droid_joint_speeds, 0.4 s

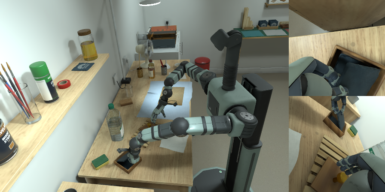R joints 73 81 97 132 48 20 -77, 407 -253 882, 0 0 -100, 88 47 0, 81, tips 13 -10 103, 18 89 104, 3 90 105, -11 90 102. L joints 101 0 33 55 19 -34 109, 648 18 852, 40 -73 -55, 25 -49 84, 0, tips 12 -33 104, 18 -45 105, 7 -45 105, -11 -44 102. Torso joints 728. Base. Camera 557 914 1858, -5 -84 -54, -99 12 -10

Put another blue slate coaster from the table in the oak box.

[0.00, 0.00, 0.00, 0.00, 0.00, 0.00, 0.00, 0.00, 0.000, 0.000, 0.000, 0.000, 0.000, 0.000, 0.000, 0.000, 0.000, 0.000, 0.000, 0.000, -0.06, 0.01, 0.00, -0.03, -0.03, 0.04, -0.01, 1.00, 0.002, -0.002, -0.002, 0.000, 0.000, 0.000, 0.000, -0.003, 0.002, 0.000, 0.000, 0.000, 0.000, 0.000, 0.000, 0.000]
